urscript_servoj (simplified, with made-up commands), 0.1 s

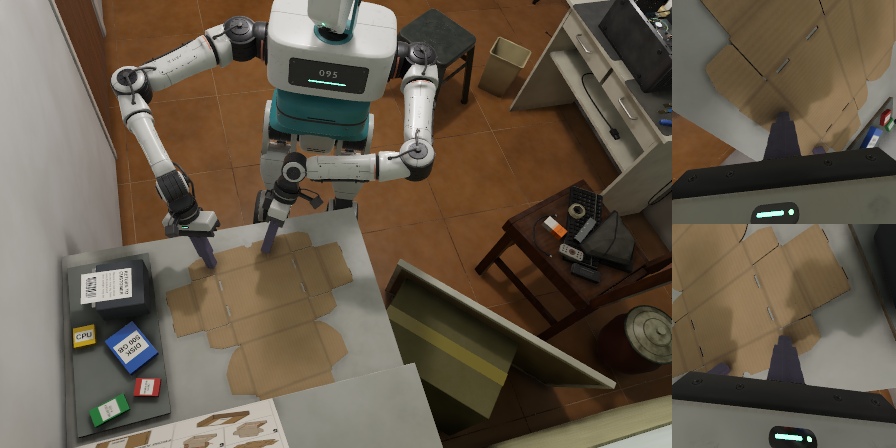R joints 80 55 -87 89 -89 60 -138, 575 -249 859, 30 32 -90, -12 -92 -36, 0. L joints 86 3 -98 90 -122 69 -5, 512 -110 858, 46 -21 -86, 87 -11 49, 0. Torso joints 326. Base. Camera 1146 -33 2144, -49 7 -87, -7 99 12
right: servoj([1.3982, 0.9623, -1.5116, 1.5619, -1.5580, 1.0495, -2.4011])
right: rq_move(255)
left: servoj([1.5059, 0.0551, -1.7159, 1.5672, -2.1333, 1.2056, -0.0855])
left: rq_move(255)
set_torso([0.326])
set_base([0.000, 0.000, 0.0000])

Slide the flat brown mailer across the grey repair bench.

right: servoj([1.4344, 0.8600, -1.4949, 1.4611, -1.5405, 1.0973, -2.4164])
left: servoj([1.5335, 0.0995, -1.6854, 1.5177, -2.0633, 1.1898, -0.1872])
